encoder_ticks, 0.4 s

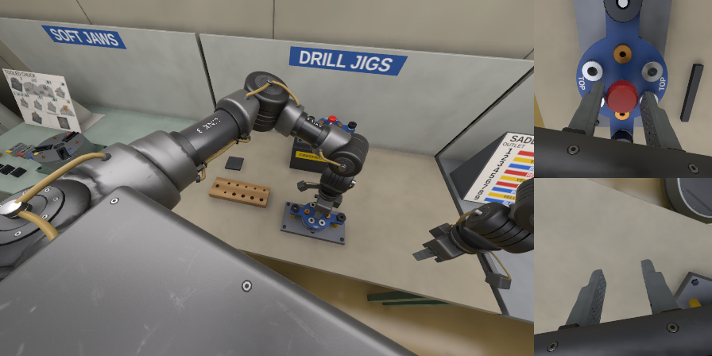R joints 98 45 -116 119 -70 -5 115, 441 -310 171, 0 0 -100, -73 68 -1, 40. L joints 87 -1 -109 92 -71 -4 95, 458 0 120, 0 0 -100, 100 4 0, 41. Torso joints 827. Base. Head 28 54. Camera 115 34 713, 52 28 -81, 47 -88 0
3163,2564,733,3405,1250,1993,3356,40,3039,2033,806,3093,1243,2005,3133,41,827,0,0,2048,2366,2662

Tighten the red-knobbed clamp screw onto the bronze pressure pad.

3159,2564,732,3402,1253,1990,3355,40,3030,2034,812,3088,1236,1998,3540,41,829,0,0,2048,2366,2662
